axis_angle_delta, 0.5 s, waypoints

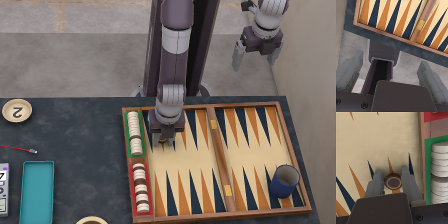R 477 -276 877, 0 0 -100, -16 -99 0, 31. L 413 -21 1086, 0 0 -100, 0 -100 0, 94. Camera 1294 -640 2198, -55 25 -80, 28 96 10

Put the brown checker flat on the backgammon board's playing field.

right position: -0.1 -0.1 0.8; rotation: 0.05 -0.97 0.24 0.2; gripper: 5.6
left position: 0.1 0.0 0.0
